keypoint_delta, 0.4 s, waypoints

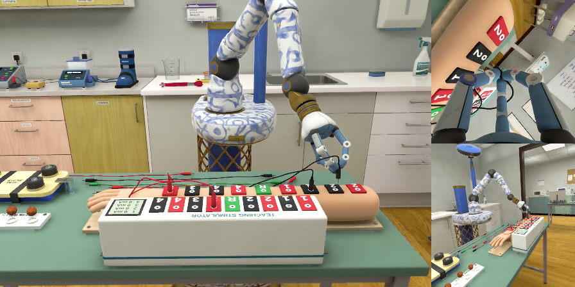R 295 337 758, 29 65 -70, 25 -76 -60, 5, tips 0 -15 146, 8 2 142, -9 2 143. Base. Camera 1297, -1 34 94, 100 2 0

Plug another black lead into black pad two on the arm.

R499505504502496498499504504t500499500i488497492m512499494 B500500500
